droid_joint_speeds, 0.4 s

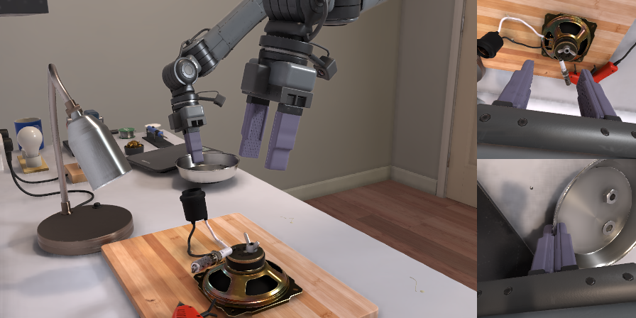R joints 9 -3 13 49 -28 -59 12, 412 -173 38, 0 34 -94, 0 94 34, 4. L joints 11 -1 15 76 0 -72 -15, 535 332 189, 26 0 -97, 1 100 0, 58. Torso joints 771. Camera 861 857 367, -46 -84 -29, -87 49 -3

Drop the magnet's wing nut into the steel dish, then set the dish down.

[-0.23, -0.22, -0.13, 0.64, -0.04, -0.36, 0.24, 1.00, 0.03, 0.01, 0.01, -0.08, -0.01, 0.05, 0.00, 0.38, 0.000]
